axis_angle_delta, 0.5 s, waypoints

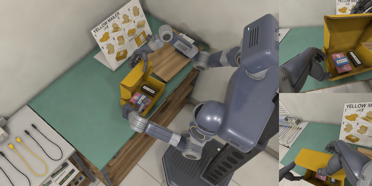R 540 30 1019, -23 67 -71, 96 3 -28, 75, tips 15 2 124, 21 92 125, 4 92 125, -13 93 121, -27 91 108. L 450 175 873, 1 -58 -82, -99 -9 6, 50, tips 15 -14 124, 21 -79 125, 4 -79 125, -12 -80 122, -27 -82 109. Base. Camera 58 666 2039, 31 -43 -85, -81 -59 0

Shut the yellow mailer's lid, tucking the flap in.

right position: -6.6 1.7 -4.3; rotation: -0.96 0.02 0.28 11.9; gripper: 7.5; thumb: -0.1 0.0 0.0; little: -0.1 0.3 -0.1
left position: -0.1 -0.2 -1.0; rotation: 0.12 0.97 -0.20 1.9; gripper: 5.4; thumb: -0.1 -0.1 0.0; index: -0.2 -0.9 0.0; middle: 0.0 0.0 0.0; ring: 0.0 0.0 -0.1; little: 0.0 0.0 0.0
base: 0.0 0.0 0.0
